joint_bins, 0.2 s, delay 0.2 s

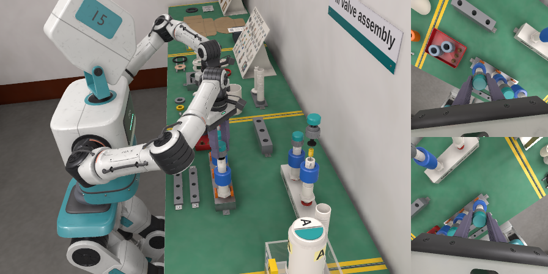R joints 115 29 -92 96 -68 97 -66, 432 -103 234, 1 0 -100, -71 -70 0, 39. L joints 126 28 -107 97 121 -88 103, 431 107 234, 0 0 -100, 64 -77 0, 39. Torso joints 287. Base. Camera 383 -1107 994, 0 82 -57, 99 -6 -8

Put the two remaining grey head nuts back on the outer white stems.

126 128 126 129 126 126 133 62 124 130 128 131 124 131 123 65 128 128 128 128
